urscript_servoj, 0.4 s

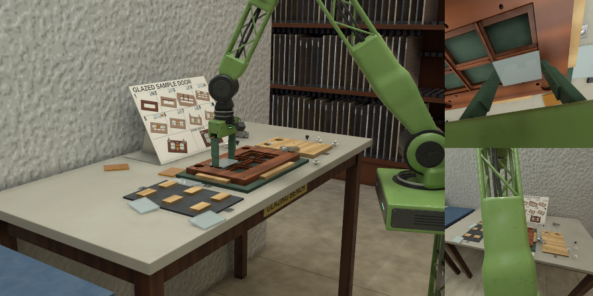R joints -1 30 125 0 24 24, 682 13 36, 0 0 -100, 39 92 0, 82. Torso joints 558. Base. Camera 364 1616 497, 19 -95 -25, -98 -20 0
servoj([-0.0211, 0.5309, 2.1850, -0.0010, 0.4252, 0.4260])
rq_move(54)
set_torso([0.558])
set_base([0.000, 0.000, 0.0000])

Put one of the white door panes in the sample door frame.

servoj([-0.0212, 0.5355, 2.1847, -0.0011, 0.4204, 0.4266])
rq_move(69)
set_base([0.000, 0.000, -0.0003])
